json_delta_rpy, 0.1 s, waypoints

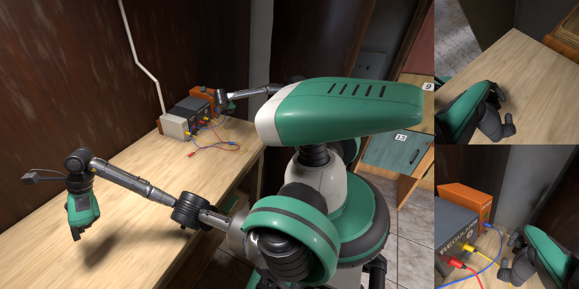R 599 -376 100, 36 -10 -93, -1 -99 10, 15, tips 18 26 107, 17 68 108, 6 43 75, -10 40 66, -21 39 60. L 638 407 123, 58 17 -79, 77 -44 47, 15, tips 17 -26 107, 17 -68 108, 6 -43 74, -10 -40 66, -21 -39 60. Base. Camera 48 479 678, 45 -65 -61, -85 -53 -6

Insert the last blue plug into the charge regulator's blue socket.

{"right": {"position": {"x": -6.4, "y": 14.0, "z": -4.6}, "rotation": {"roll": 8.2, "pitch": 2.2, "yaw": -0.5}, "thumb": {"thumb_x": -0.1, "thumb_y": -0.1, "thumb_z": 0.0}, "middle": {"middle_x": 0.0, "middle_y": -0.2, "middle_z": 0.0}, "ring": {"ring_x": -0.1, "ring_y": 0.6, "ring_z": -1.5}, "little": {"little_x": 0.2, "little_y": -0.1, "little_z": 0.1}}, "left": {"position": {"x": 0.2, "y": -0.6, "z": 0.1}, "rotation": {"roll": -0.4, "pitch": -0.1, "yaw": -0.4}, "grip": 0.14, "thumb": {"thumb_x": 0.1, "thumb_y": 0.2, "thumb_z": 0.0}, "middle": {"middle_x": 0.0, "middle_y": 0.0, "middle_z": 0.1}, "ring": {"ring_x": 0.0, "ring_y": 0.0, "ring_z": -0.7}, "little": {"little_x": 0.4, "little_y": 0.0, "little_z": 0.2}}, "base": {"forward": 0.0, "left": -0.1, "turn_left": 0.0}}
